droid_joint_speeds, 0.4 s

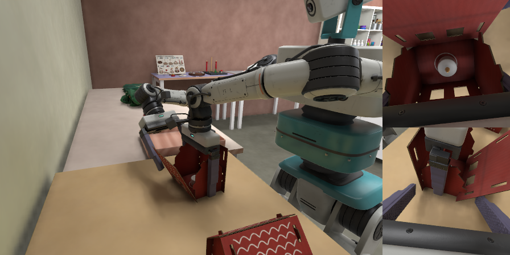R joints 48 47 -38 83 -76 94 -75, 469 -195 51, -15 69 -71, 98 22 0, 128. L joints 99 -11 -110 68 107 -73 77, 443 -109 12, 0 0 -100, 4 -100 0, 121. Torso joints 338. Base. Camera 757 412 394, -46 -83 -33, -88 48 1

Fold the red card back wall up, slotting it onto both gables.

[-0.25, 0.27, 0.13, 0.63, -0.02, -0.44, 0.63, 0.13, 0.00, 0.00, 0.00, -0.01, 0.00, 0.00, 0.00, 0.06, 0.000, 0.000, 0.000, 0.000]
